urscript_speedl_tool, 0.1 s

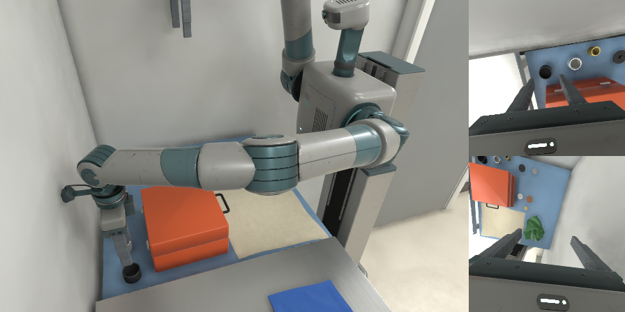R -168 235 1067, 0 100 0, -39 0 92, 128. L -261 638 506, 1 100 0, -31 0 95, 65. Base. Camera 749, 1 57 82, 100 -2 0

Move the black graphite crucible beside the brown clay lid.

speedl(in_tool([0.000, 0.000, 0.000, 0.00, 0.00, 0.00]), a=5) # right
rq_move(0) # right
speedl(in_tool([0.000, -0.005, 0.064, 0.00, 0.00, 0.00]), a=5) # left
rq_move(125) # left
set_base([0.000, 0.000, 0.00])
